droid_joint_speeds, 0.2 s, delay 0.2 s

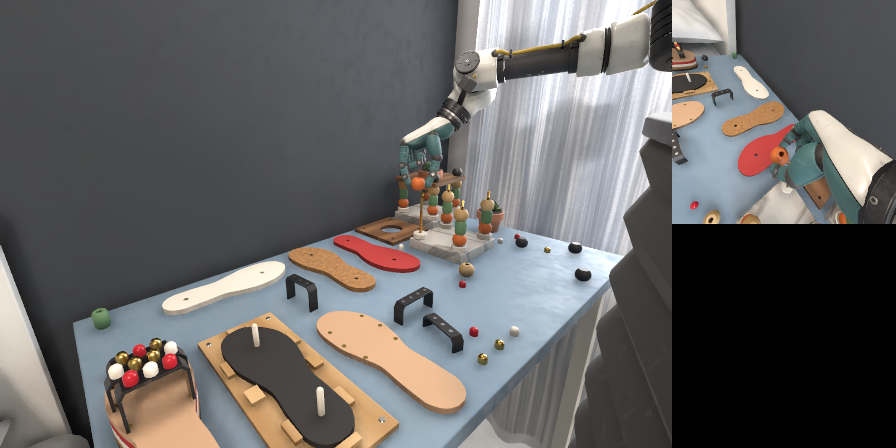R joints -4 68 87 96 -53 -17, 417 -495 176, -5 31 -95, 99 17 0, 15, tips 15 24 124, 15 62 125, 7 45 62, -10 42 56, -22 42 51. Torso joints 439. Base. Camera 219 235 346, 45 -83 -33, -88 -46 -4

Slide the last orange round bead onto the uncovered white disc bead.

[0.43, -0.19, -0.57, -0.17, -0.25, -0.22, 1.00, 0.000, 0.000, 0.000, 0.000, 0.000, 0.000, 0.000, 0.000, 0.000, 0.000, 0.000, 0.000, 0.000, 0.000, 0.000, 0.000, 0.000, 0.000, 0.00]
